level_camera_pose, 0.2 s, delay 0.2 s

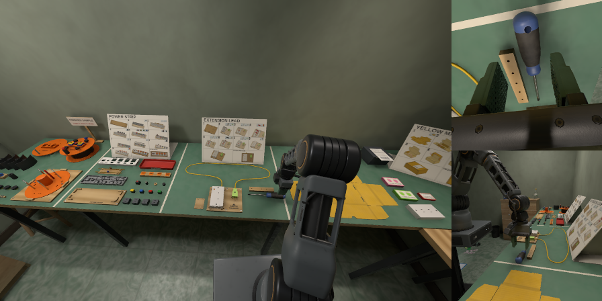R 285 659 466, 0 100 0, -5 0 -100, 52. Base. Camera 745, 0 66 76, 100 0 0
R571665367500600500495500400052 B500500500

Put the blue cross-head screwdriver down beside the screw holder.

R563642367500600499495499400094
